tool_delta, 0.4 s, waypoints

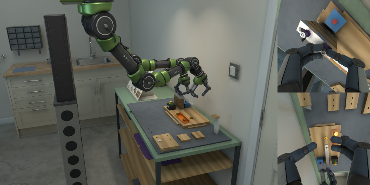R 370 553 1434, 0 100 0, -96 0 -27, 32, tips 0 -25 129, 12 24 130, -12 24 130. L 292 626 1683, -18 97 16, 74 24 -62, 6, tips 0 14 130, 12 -9 131, -12 -9 131. Base. Camera 778, -1 34 94, 100 3 0

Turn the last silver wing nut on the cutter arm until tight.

R500500500500499501501t500500500i500500500m500500500 L501501501500501503494t500479485i500514490m500514490 B500500500
